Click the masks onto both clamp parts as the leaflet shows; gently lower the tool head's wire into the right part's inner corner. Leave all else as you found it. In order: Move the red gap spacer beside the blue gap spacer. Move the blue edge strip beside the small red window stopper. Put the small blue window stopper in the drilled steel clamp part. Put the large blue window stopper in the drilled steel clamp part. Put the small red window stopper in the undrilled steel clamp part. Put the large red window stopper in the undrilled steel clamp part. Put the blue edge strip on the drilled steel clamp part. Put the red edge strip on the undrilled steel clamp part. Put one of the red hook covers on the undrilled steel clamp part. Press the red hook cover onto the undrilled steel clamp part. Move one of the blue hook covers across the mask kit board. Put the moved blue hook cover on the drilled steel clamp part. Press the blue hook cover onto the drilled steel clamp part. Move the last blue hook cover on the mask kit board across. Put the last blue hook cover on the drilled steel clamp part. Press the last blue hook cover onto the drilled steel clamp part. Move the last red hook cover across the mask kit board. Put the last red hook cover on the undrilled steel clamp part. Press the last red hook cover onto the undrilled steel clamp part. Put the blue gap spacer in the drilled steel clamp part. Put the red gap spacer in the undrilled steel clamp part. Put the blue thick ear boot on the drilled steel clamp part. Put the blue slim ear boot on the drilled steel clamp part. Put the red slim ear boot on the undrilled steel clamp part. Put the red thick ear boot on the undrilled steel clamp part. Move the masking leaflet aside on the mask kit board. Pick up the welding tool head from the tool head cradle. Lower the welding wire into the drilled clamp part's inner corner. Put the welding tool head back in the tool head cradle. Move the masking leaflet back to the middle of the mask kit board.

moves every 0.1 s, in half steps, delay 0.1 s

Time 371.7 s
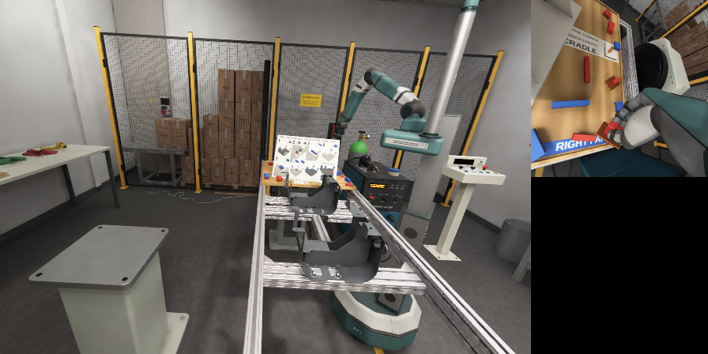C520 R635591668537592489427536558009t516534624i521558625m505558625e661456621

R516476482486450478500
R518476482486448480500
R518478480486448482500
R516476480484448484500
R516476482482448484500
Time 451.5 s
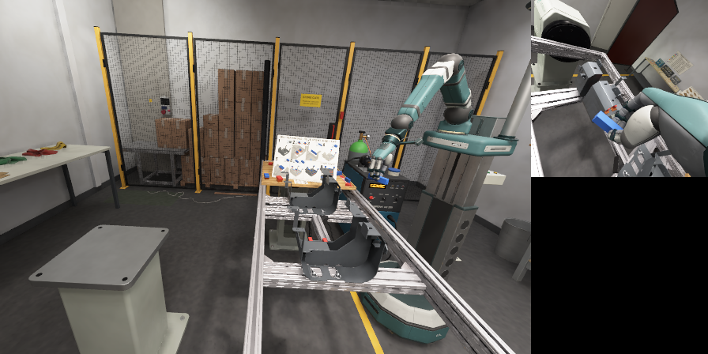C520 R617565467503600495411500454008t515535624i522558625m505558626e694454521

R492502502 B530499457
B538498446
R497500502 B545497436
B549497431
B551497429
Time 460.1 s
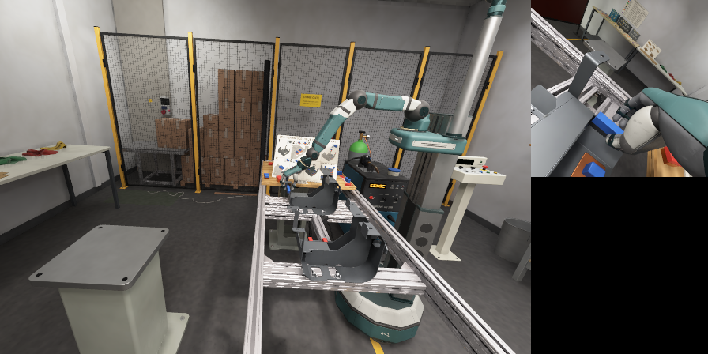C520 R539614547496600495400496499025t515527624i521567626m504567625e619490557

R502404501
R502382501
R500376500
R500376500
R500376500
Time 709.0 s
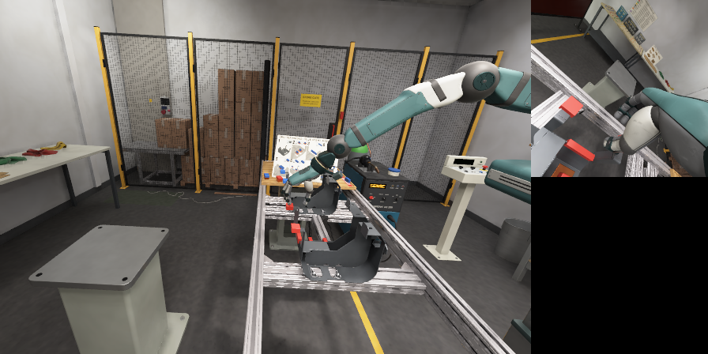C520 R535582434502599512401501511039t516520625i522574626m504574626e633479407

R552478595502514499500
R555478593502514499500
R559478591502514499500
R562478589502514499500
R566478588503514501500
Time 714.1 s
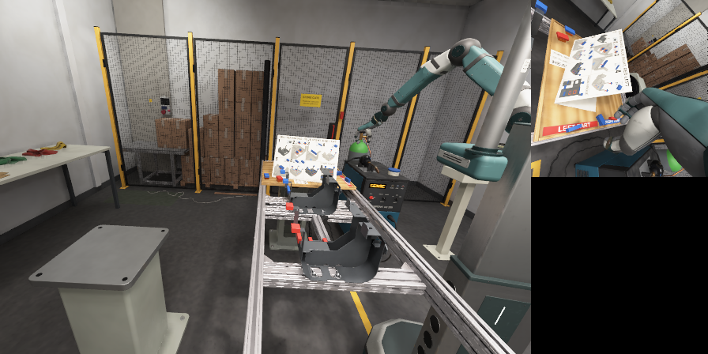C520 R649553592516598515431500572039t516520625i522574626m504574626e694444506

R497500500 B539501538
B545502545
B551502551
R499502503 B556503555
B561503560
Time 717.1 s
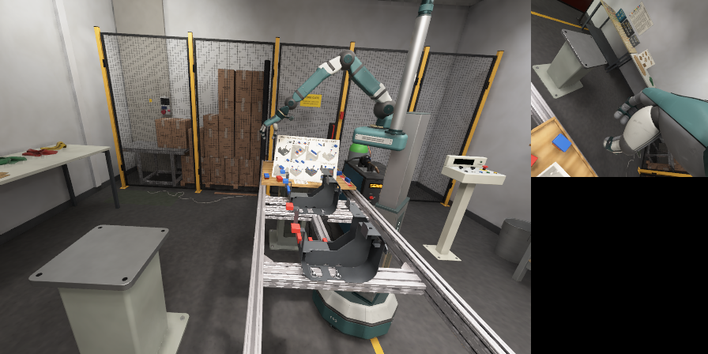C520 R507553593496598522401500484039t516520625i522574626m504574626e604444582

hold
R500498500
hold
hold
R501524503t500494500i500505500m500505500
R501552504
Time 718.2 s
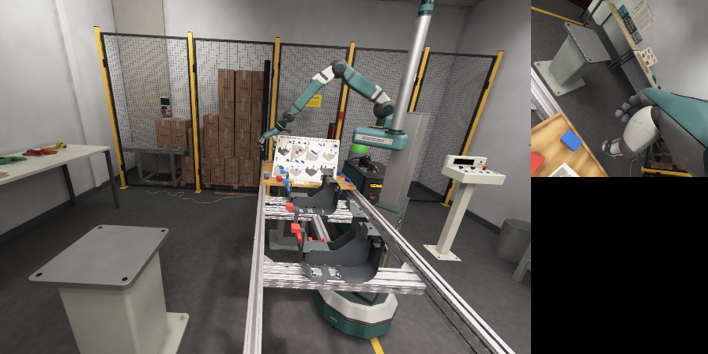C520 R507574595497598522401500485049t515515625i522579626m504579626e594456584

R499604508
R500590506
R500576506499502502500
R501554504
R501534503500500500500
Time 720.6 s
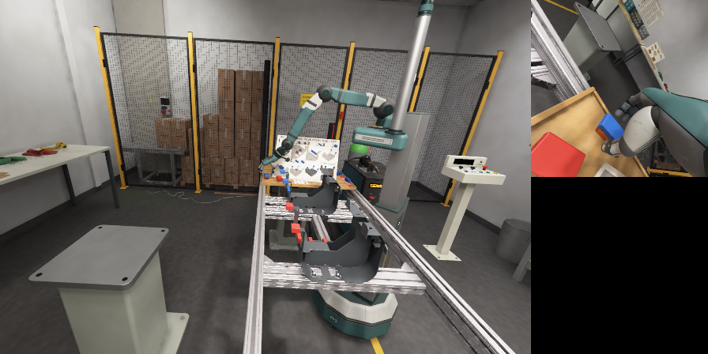C520 R508615597497597523401500484050t515515625i522579626m504579626e582487587

hold
hold
hold
Rt500507500i500495500m500495500
hold
Rt500507500i500495500m500494500
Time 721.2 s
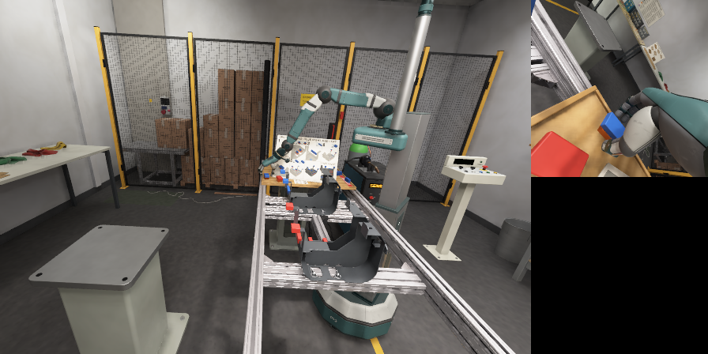C520 R508616597496597523401500484045t515517625i522577626m504577626e582488587

Rt500506500i500494500m500494500
Rt500505500i500494500m500494500
Rt500505500i500494500m500494500
Rt500505500i500494500m500494500
Rt499506500i500494500m500497500
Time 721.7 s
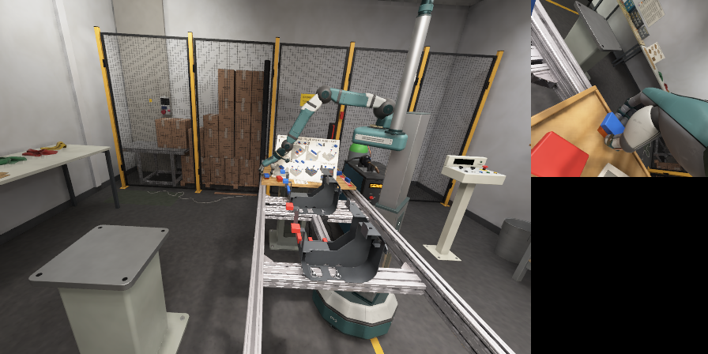C520 R508616597496597523401500484028t516525625i522569626m504569626e582488587

Rt500505499i499497499m501498499
Rt501513496i499493498m501496498
Rt502520493i499489496m501494497
Rt502520493i500487496m500493497
R500496500t501520494i500486496m500492497
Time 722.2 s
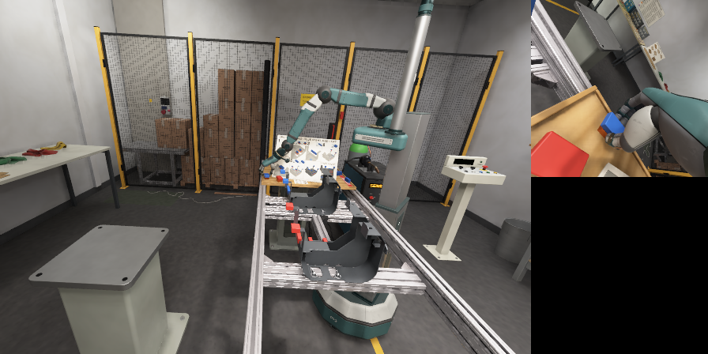C520 R508616597496597523401500484025t516528624i521567625m504568625e582488587

R500476500
R502452494500498500500
R507436469500494500500
R513432441500490500500
R516438421500486500500
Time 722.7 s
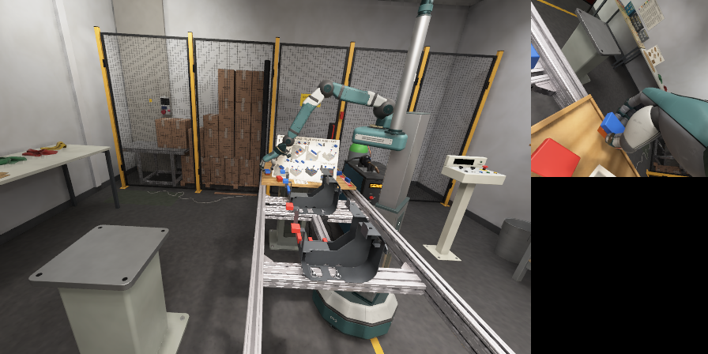C520 R509604590495597523402500480025t515527624i522567625m504567625e585476583

R516448412500484500500
R520454409500484500500
R522454408498484499500
R527454408498484499500
R529454408500484500500
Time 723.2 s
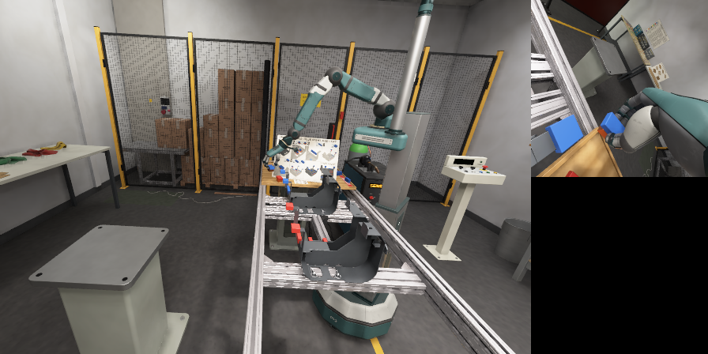C520 R514591567491597522406499466025t515527624i522567625m504567625e590463571

R532454412501482498500
R534454412501482498500
R537454414498484499500
R540454412498484499500
R544452414500482500500
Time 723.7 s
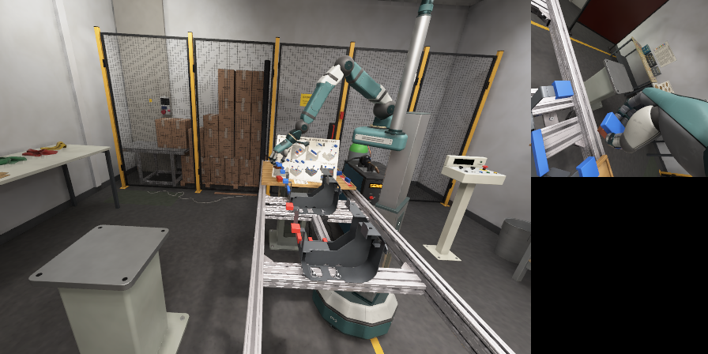C520 R522580546489597520412500453025t515527624i522567625m504567625e596454562

R547452417500482500500t502520494m500492498
R548452419498484499500
R549454422499484497500
R544460431501484498500
R534468446500488500500
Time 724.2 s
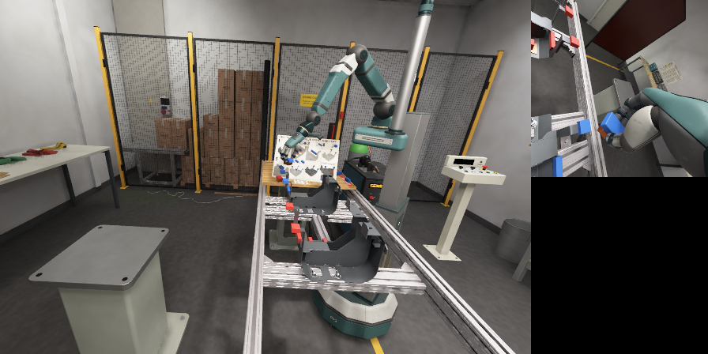C520 R535567523486597518422500438024t516527624i522567625m504567626e609442553

R520482469500494500500
hold
hold
R501498498500500500500
hold
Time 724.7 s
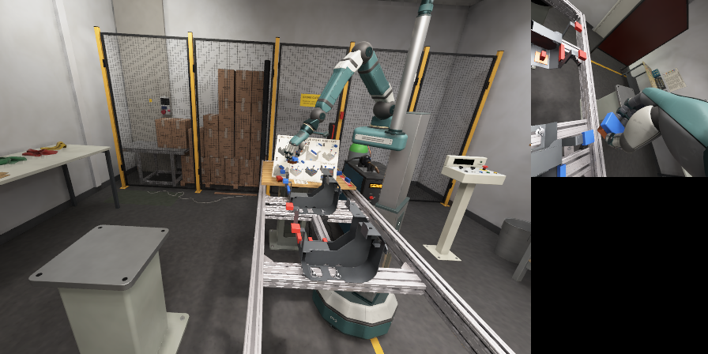C520 R538565519485597517423500436024t516527624i522567625m504567626e612440552

hold
hold
hold
hold
B498500498
B491500492
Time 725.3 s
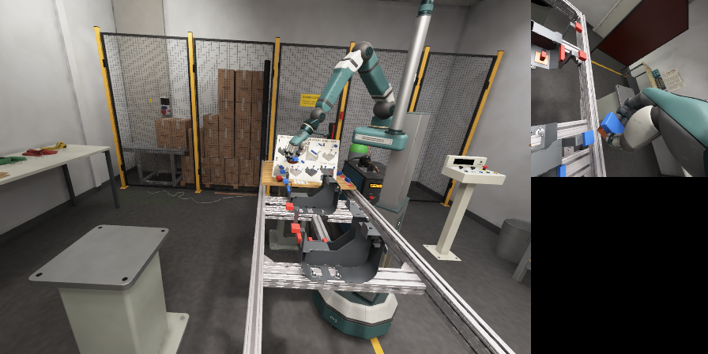C520 R538565519485597517423500436024t516527624i522567625m504567626e612440552

R503498499 B482500485
B472500481
B464500478
R502498499 B456500471
B449500463
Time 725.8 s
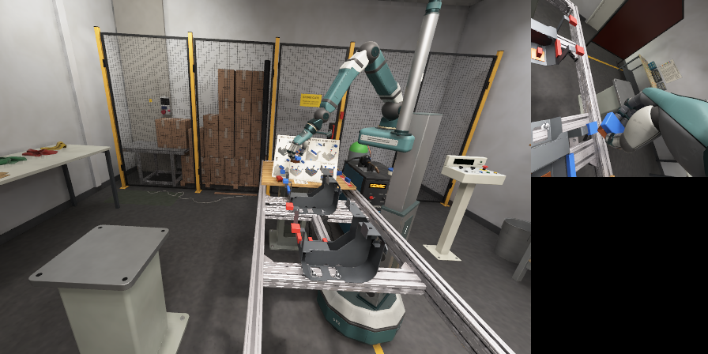C520 R544565524487597519416500445024t516527624i522567625m504567626e622440547

R500498502 B442501455
R502498500 B438501448
B435502444
B432502440
R500498502 B431502438
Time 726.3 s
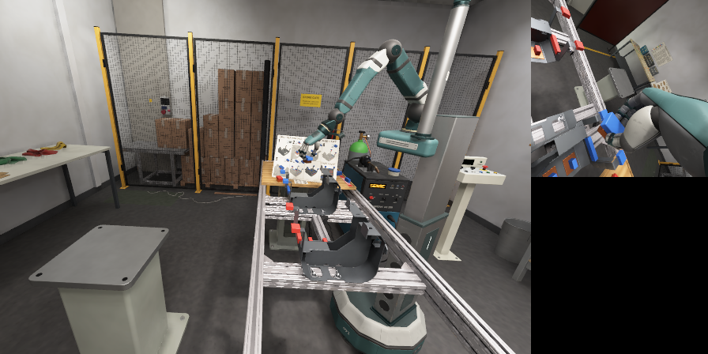C520 R559565526491597521408500461024t516527624i522567625m504567626e637440537

B431502436
B433503436
B436502438
B440502443
B445502447
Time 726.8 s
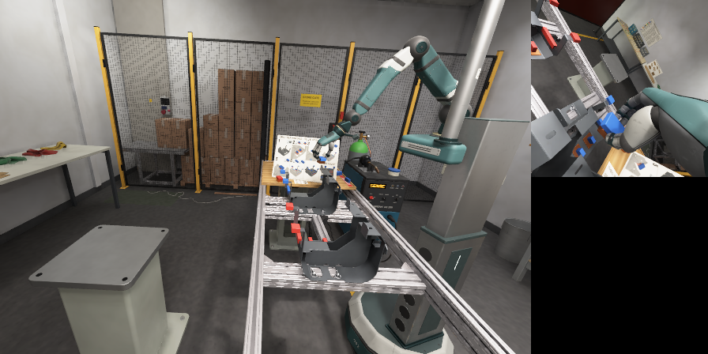C520 R578564526496597523401500485024t516527624i522567625m504567626e658440515

B451502453
B459501461
R498500501 B467501469
B476500477
B485500486
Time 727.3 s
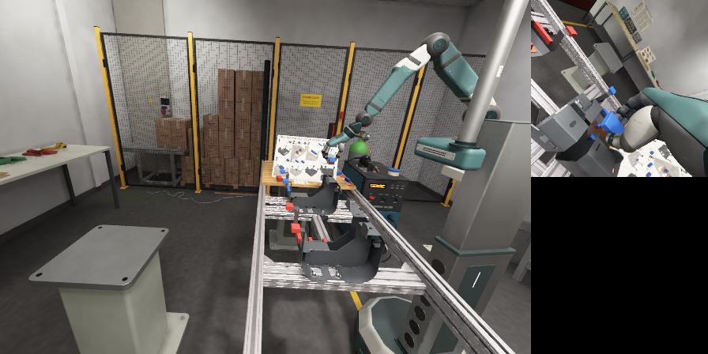C520 R588564524499597523400500499024t516527624i522567625m504567626e666440503

R500498500t503520494m500492497
hold
hold
hold
hold
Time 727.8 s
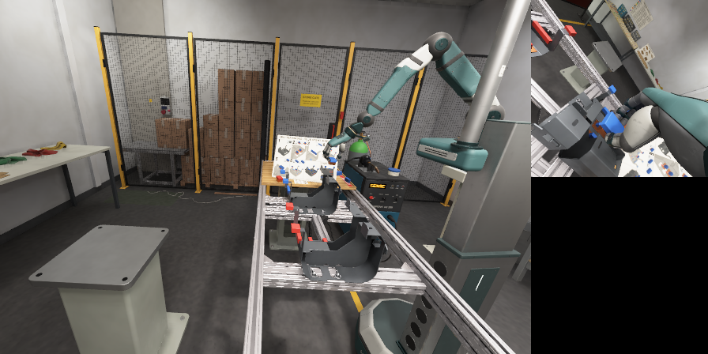C520 R588564524500597523400500500024t517527624i522567625m504567625e666440502

hold
hold
R501502502
R500518504502498499500
R498536507504496499500
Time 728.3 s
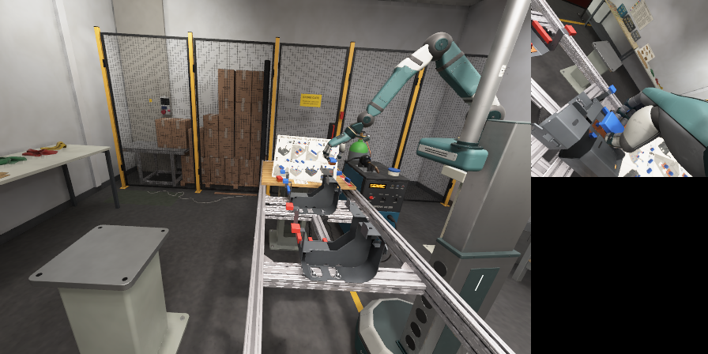C520 R589566525500597523400500499024t517527624i522567625m504567625e665441502

R498550511504496500500
R499554513506496500500
R500542511504496499500t500520494
R500528506502498499500
R501512502503498501500
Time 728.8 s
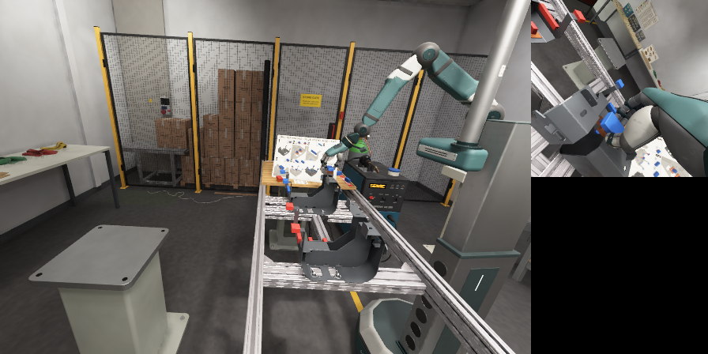C520 R588578527500596527400501496024t517527624i522567625m504567625e658449505

hold
hold
R500500500
R500504500498502501500
R503508501498504501500
R503510501
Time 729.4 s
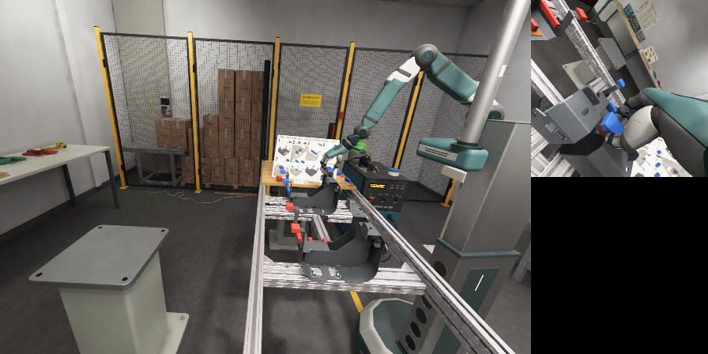C520 R588579527499596527400500496024t516527624i522567625m504567625e658450505

R502508499
R500506500
R500506500
R502506499
R502504499
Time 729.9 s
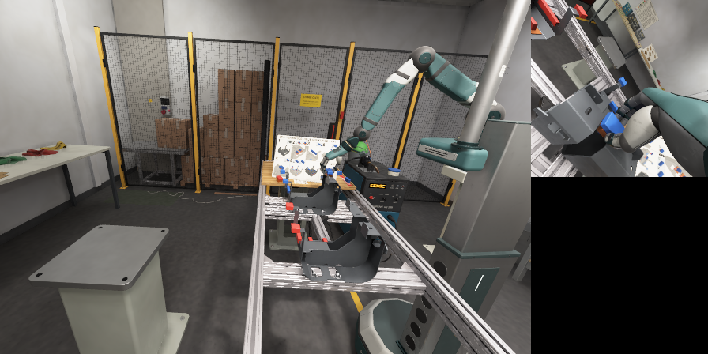C520 R588582528499596526400500497024t516527624i522567625m504567625e656452506

R502506499
R500508500
R500508500
R500508500
R502506499
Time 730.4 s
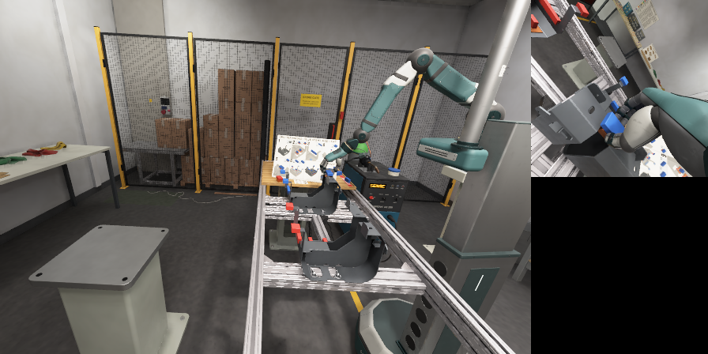C520 R588584528499596526400500497024t516527624i522567625m504567625e655454506

R502506499
R500504500
R500504500
R500504500
R500504500
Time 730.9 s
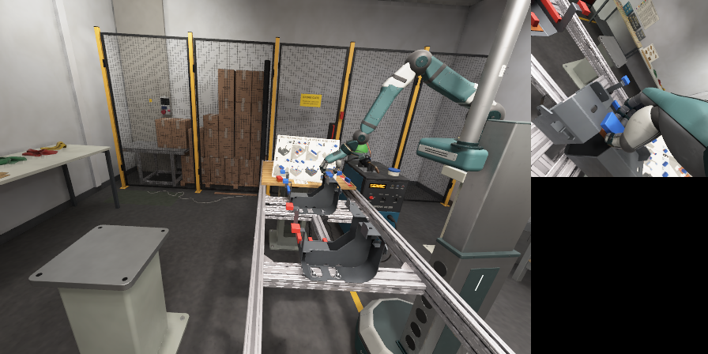C520 R588586527499596526400500497024t516527624i522567625m504567625e655455506

R502504499
R500506500
hold
R500498500500500500500
hold
R500500500
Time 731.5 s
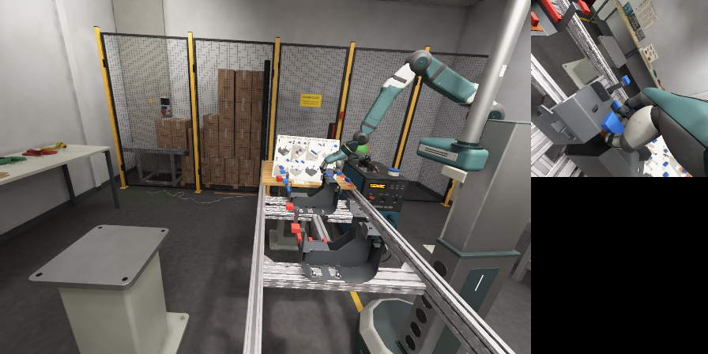C520 R588586527499596526400500497024t516527624i522567625m504567625e655455506

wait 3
R502504499
R502506499
R502506499
R502506499499500498500
hold
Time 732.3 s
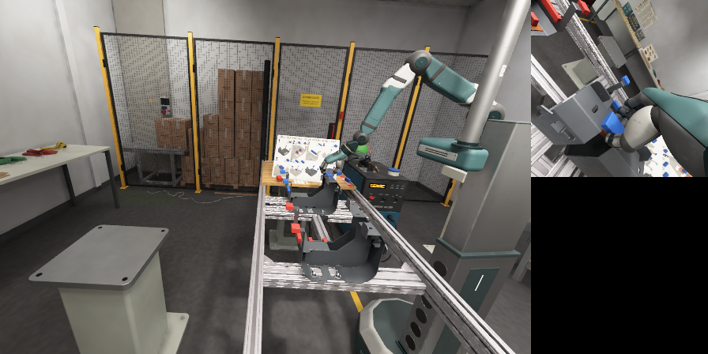C520 R588586527499596527400500497024t516527624i522567625m504567625e654455506

hold
R500498500500500500500
hold
R500500500
hold
R500498500
hold
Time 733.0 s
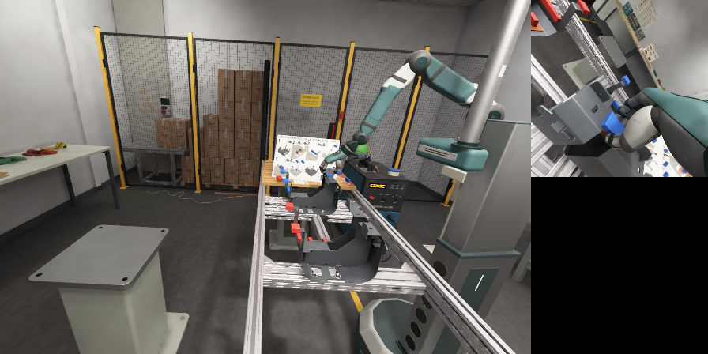C520 R588586527499596526400500497024t516527624i522566625m504567625e654455506

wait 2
Rt500519494i499488496
R500500500t500509498i499494499m500497499
Rt500499500i500501500m500501500
Rt500498500i500503500m500503500
Rt500496500i501504500m500504500
Rt500492500i500508500m500508500
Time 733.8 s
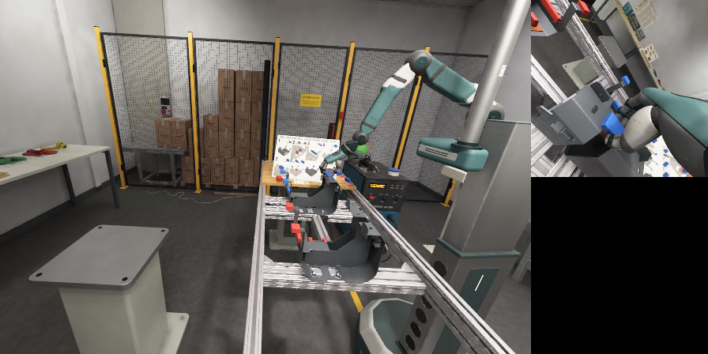C520 R588586527499596526400500497029t516525625i521569625m504569625e654455506

Ri500506500m500506500
Rt500496500
hold
R503488501
R506468504
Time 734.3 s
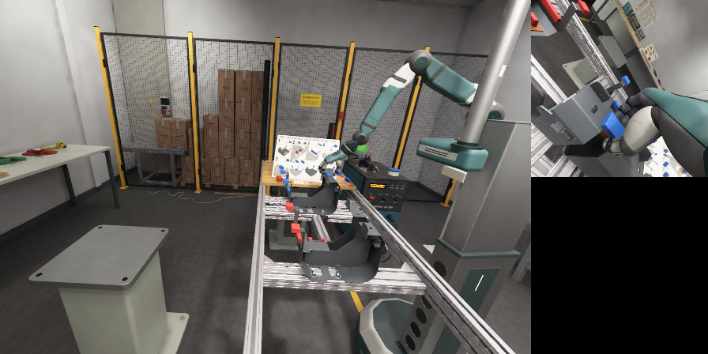C520 R588586527499596526400500497042t515518625i522575625m504575625e655455506

R519462527502504499500
R538474563504510499500
R551490586506512498500
R556502594508512497500
R561508595508514497500
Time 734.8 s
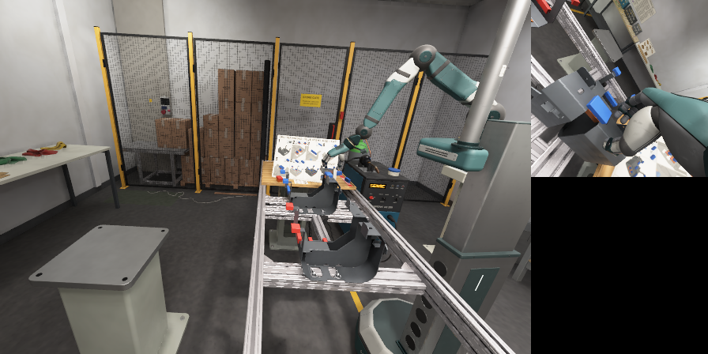C520 R596579541502596529400501504042t515518625i522575625m504575625e662449513

R565510591508514497500
R571510589508514497500
R572510586507514495500
R575510583507514495500
R578510580507514495500
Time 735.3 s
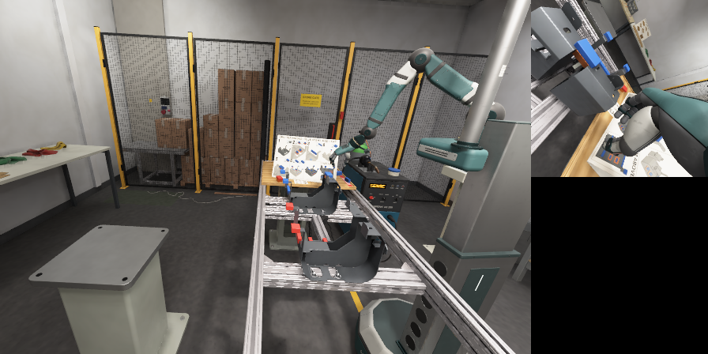C520 R614582564509594534401503516042t515518625i522575625m504575625e668450525

R583510576507514495500
R586510573507514495500
R582510566507512495500
R567508554505510496500
R545504535503508497500
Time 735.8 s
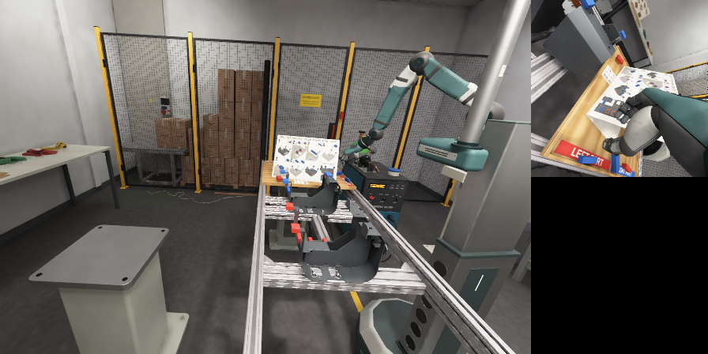C520 R635585582517591538404505529042t515518625i522575625m504575625e676451536

R521500518
hold
hold
hold
hold
hold
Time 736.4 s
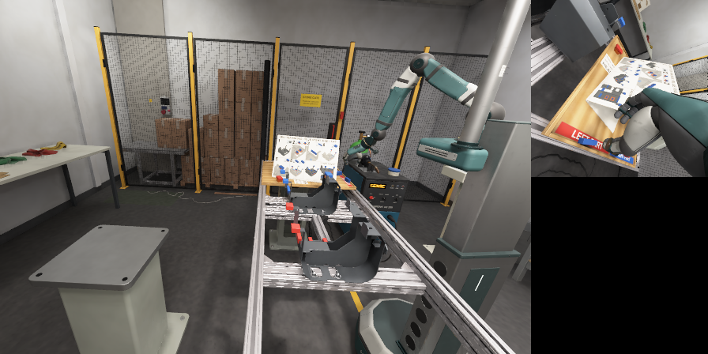C520 R639585586518590538405506531042t515518625i522575625m504575625e678451537

R500500500
R501502502
hold
R500500500
hold
B501500501
B506500508
B516500520
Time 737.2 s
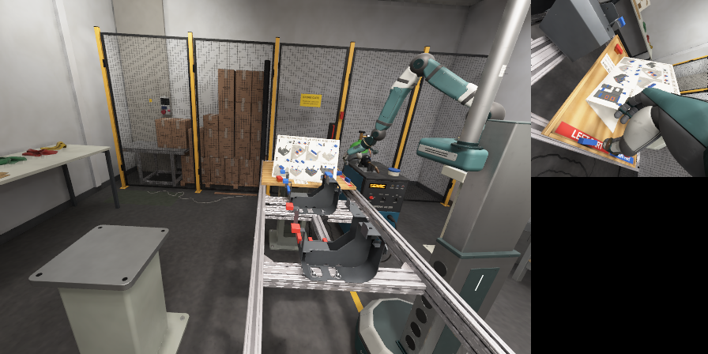C520 R639585586518590538405506531042t515518625i522575625m504575625e677451538

B527501536
R498502505 B536502550
R496502501 B544503560
B551503566
B556504572
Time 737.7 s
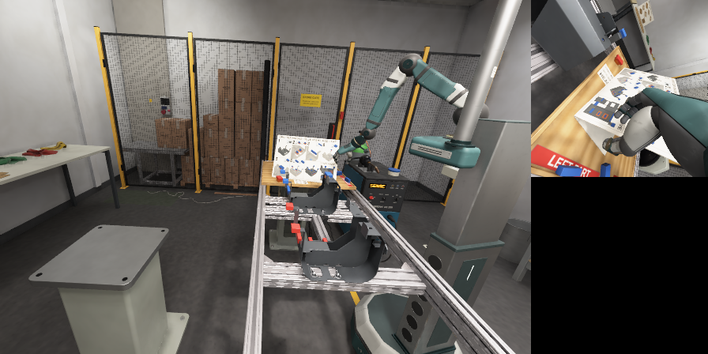C520 R618585588512591541401506515042t515518625i522575625m504575625e662451548

B558504576
R498500500 B559505577
B557505574
B554504569
B548503560
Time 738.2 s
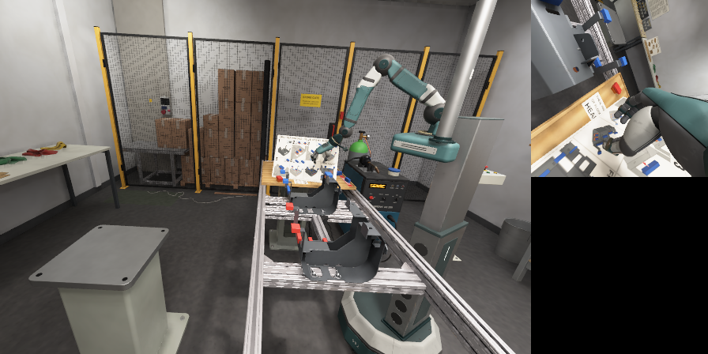C520 R582585584500591542401506487042t515518625i522575625m504575625e635451557

B541503552
B532502540
R503498496 B523501526
B512501512
R503498503
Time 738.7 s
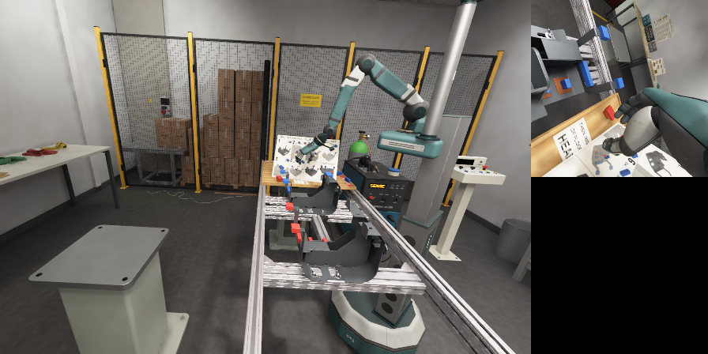C520 R562585578494591542404506472042t515518625i522575625m504575625e621451560

hold
hold
hold
hold
hold
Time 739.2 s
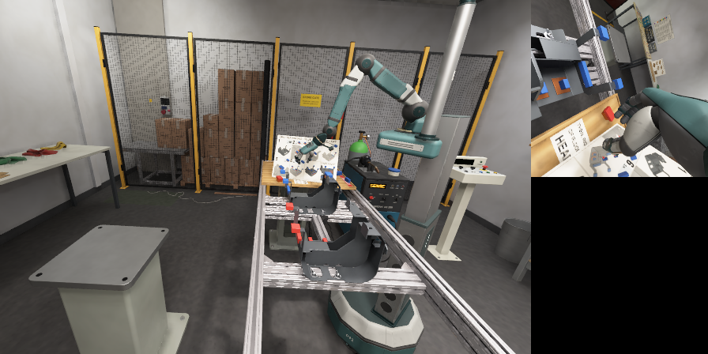C520 R562585578494590542404506472042t515518625i522575625m504575625e621451560

hold
R480510505
R456524512
R433538518
R420546523
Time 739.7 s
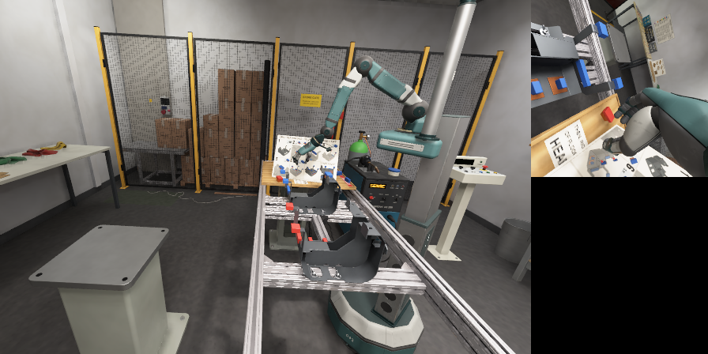C520 R557587579494590542404506472042t515518625i522575625m504575625e619455560

R414550523
R414548522
R423542520
R436534517501500502500
R454524511
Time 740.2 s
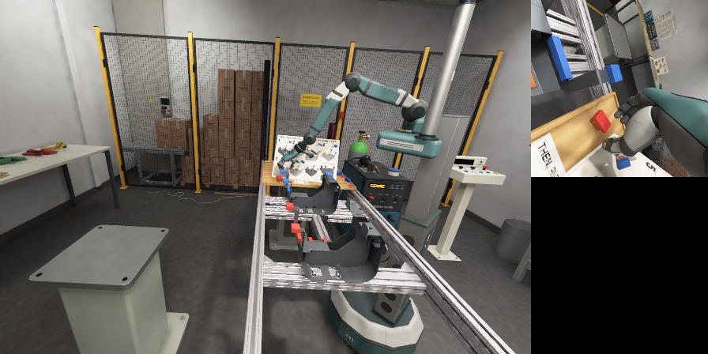C520 R534601586494591542404507472042t515518625i522575625m504575625e609477563

R469516507
R485508502
hold
R500500498
hold
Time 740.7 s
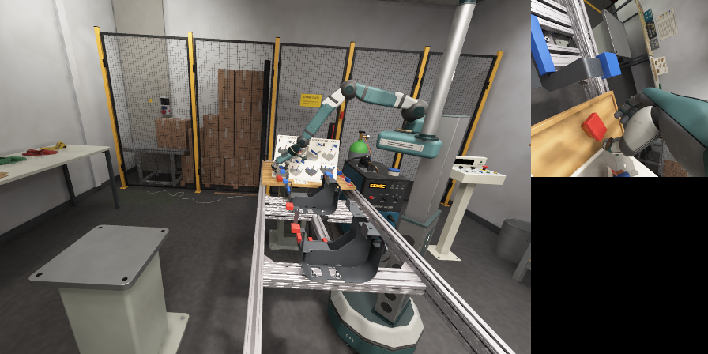C520 R528604588493590542404506472042t515518625i522575625m504575625e608481564

R500502500
R500510500
R502520499500498498500
R502530499
R500536498
R500536500
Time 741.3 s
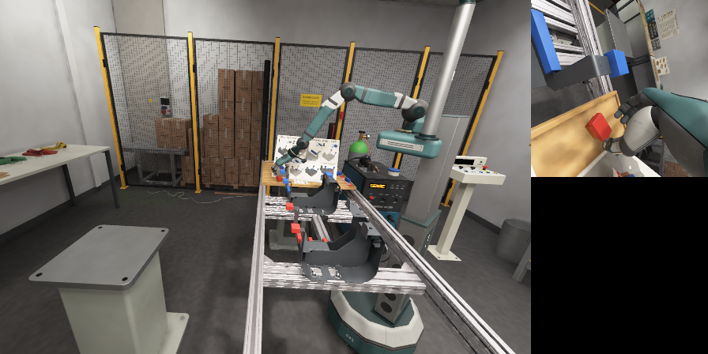C520 R528608587494590543404507471042t515518625i522575625m504575625e607485564

R500528500
R500520500
R500514498
R500506500
hold
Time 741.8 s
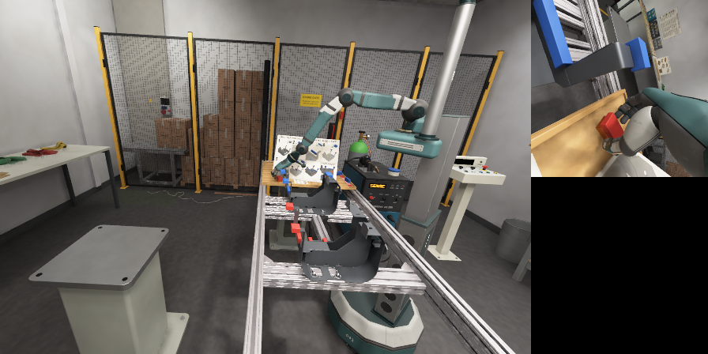C520 R528615587494590543404507471042t515518625i522575625m504575625e606491564

hold
hold
Rt500504500i500498500m500499500
Rt500511498i499494499m501497499
Rt500505500i499498500m500498500
Rt500510498i499494499m500496499
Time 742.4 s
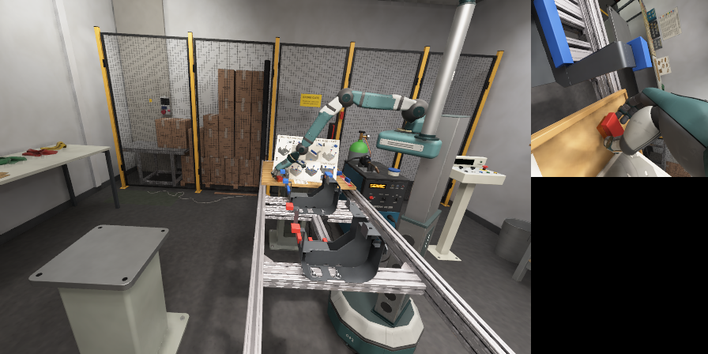C520 R528615587494590543404507471032t515525624i521571625m504573625e606491564

R502500500500502502500t500496501i500501501m500499501
R502502500496506507500m500499500
R501502502490514508500t499494501
R501500502484520504500t500498500
R499500504481524501500
